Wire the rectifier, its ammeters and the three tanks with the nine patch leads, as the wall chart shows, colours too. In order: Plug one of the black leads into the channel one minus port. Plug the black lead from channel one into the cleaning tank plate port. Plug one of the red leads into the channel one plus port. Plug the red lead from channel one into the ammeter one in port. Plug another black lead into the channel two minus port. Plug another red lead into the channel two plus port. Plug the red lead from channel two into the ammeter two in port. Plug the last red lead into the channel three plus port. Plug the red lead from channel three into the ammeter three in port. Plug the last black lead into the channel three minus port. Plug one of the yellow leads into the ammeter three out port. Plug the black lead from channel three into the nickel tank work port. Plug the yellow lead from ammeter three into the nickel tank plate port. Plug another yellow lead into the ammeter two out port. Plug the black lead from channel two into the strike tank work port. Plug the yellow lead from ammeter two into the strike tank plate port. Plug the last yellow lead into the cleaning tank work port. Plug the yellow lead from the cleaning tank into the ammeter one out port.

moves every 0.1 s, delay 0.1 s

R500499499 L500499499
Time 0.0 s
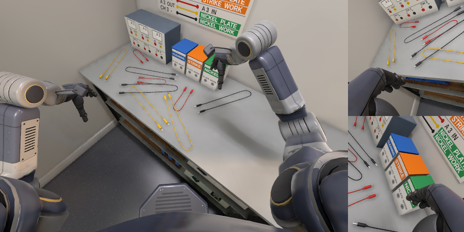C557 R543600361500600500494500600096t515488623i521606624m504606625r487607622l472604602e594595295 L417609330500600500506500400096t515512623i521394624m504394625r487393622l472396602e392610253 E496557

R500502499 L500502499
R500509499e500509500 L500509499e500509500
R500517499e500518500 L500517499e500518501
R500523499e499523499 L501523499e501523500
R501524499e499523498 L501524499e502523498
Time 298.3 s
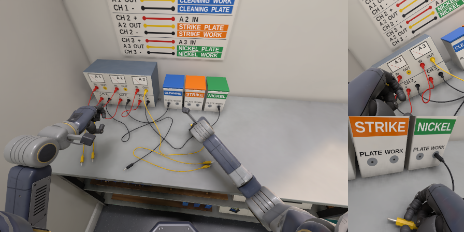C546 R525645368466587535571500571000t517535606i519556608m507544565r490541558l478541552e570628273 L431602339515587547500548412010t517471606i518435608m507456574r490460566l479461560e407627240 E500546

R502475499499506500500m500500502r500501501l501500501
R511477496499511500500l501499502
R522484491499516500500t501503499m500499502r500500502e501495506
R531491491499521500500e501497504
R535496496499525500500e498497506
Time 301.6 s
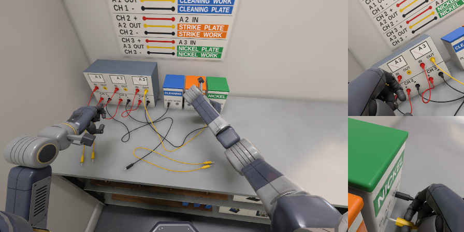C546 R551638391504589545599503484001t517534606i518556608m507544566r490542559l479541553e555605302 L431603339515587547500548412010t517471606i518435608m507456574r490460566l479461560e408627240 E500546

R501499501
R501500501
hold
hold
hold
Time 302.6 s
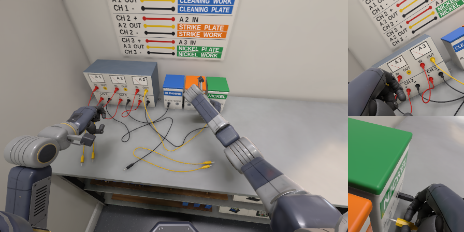C546 R551638392504589545599503484000t517535606i519556608m507544567r490542559l478540554e554604303 L431603339515587547500548412010t517471606i518435608m507456574r490460566l479461560e408627240 E500546

R501498503t502515492i503486491m500500497r500501498
R502498503t503517490i504484489m500500498r500501498l500500499
R502498503t503519489i504482487
R502499503t504520487i505480485
R501499503t504522485i505478483
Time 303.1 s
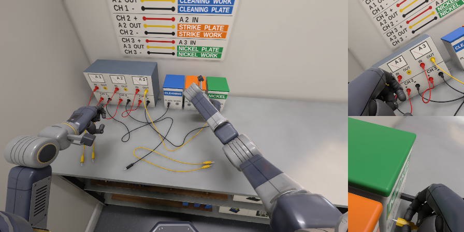C546 R551638394505590544599503483000t517536606i519556609m507545563r490543556l478541551e553602305 L431603339515587547500548412010t517471606i518435608m507456574r490460566l479461560e408627240 E500546

R501498503l500501499
R502498504
R502498504m500500499
R502498505
R502498505
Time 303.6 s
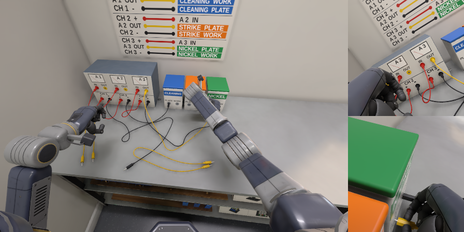C546 R551638395505590544599503483000t516537606i518556609m507545563r490543556l478542551e552601306 L431603339515587548500548412010t517471606i518435608m507456574r490460566l479461560e408627240 E500546

R502499506
hold
R503499506
R503499506
hold
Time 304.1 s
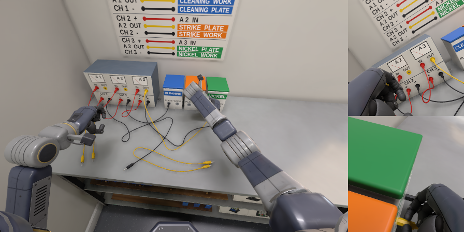C546 R551638396505590544599503483000t516537605i518557609m507545562r490543556l478542551e552599307 L431603339515587547500548412010t517471606i518435608m507456574r490460566l479461560e408627240 E500546

Rt505521487i505477482
hold
hold
R502499502502499501500
R502499499
R502499497501499500500
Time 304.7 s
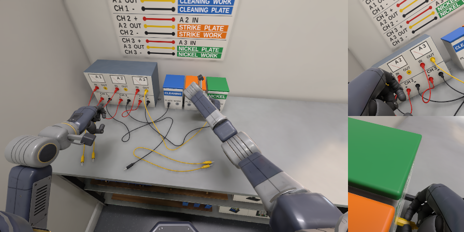C546 R551638396504589545599504484000t516537606i519556609m507545562r490543556l478542551e552600306 L431603339515587547500548412010t517471606i518435608m507456574r490460566l479461560e408627240 E500546

R501499495
hold
Rt504519488i505479483
Rt504521486i505478481
hold
R501499498t504522486
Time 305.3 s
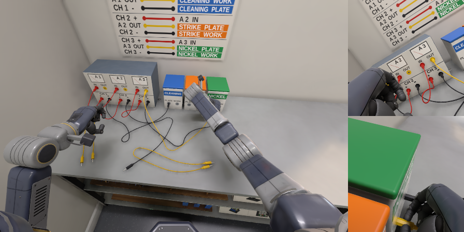C546 R551638395504589546599504485000t517536606i518556609m507545562r490543556l478542551e553602304 L431603338515587547500548412010t517471606i518435608m507456574r490460566l479461560e408627239 E500546

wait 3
R501499498t503519488i505481484
Rt501508496i502491494
Rt500499500i500501500
Rt500498500i500502500
Rt500497500i499503500
Rt500495502i499504500
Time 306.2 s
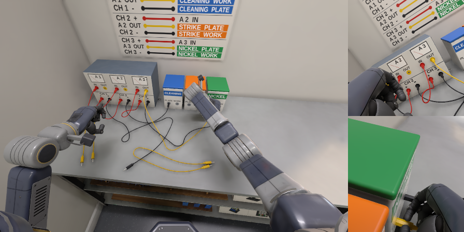C546 R551638395504589546599504485001t517535607i519557609m507545562r490543556l478542551e553602305 L431603338515587547500548412010t517471606i518435608m507456574r490460566l479461560e408627239 E500546

Rt500494501i499507499m500499504r500498503l501498503
Rt500497500i500505499m500499506r500499503l500499503
Rt500500499m499501507r500498507l500499503
R500499499m499500506r500499504l501499506
Ri500499500m500500506
